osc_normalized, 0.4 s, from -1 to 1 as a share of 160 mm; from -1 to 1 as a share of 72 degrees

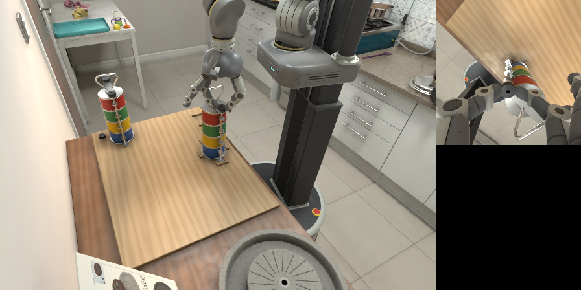R 378 215 256, 0 0 -100, 85 -53 0, 20, tips 0 -23 175, 30 103 172, 0 20 177, -30 108 170. Base. Camera 569 918 701, -19 -74 -64, -97 24 1

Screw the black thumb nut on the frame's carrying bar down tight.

[-0.002, -0.001, 0.000, 0.000, 0.001, -0.007, 0.69, 0.000, -0.091, 0.030, 0.000, 0.042, -0.025, 0.000, 0.134, 0.049, 0.000, 0.011, -0.001, 0.000, 0.000, 0.000]
